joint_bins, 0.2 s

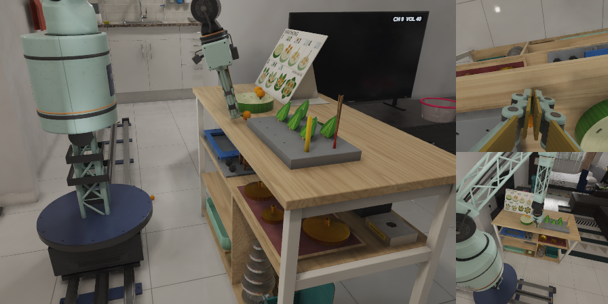R joints 37 50 134 -16 -18 -4, 542 -355 779, 24 -8 -97, 30 96 0, 3. Torso joints 167. Camera 218 -1436 1119, 25 88 -40, 96 -27 0

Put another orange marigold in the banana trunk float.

127 127 125 106 135 129 0 128
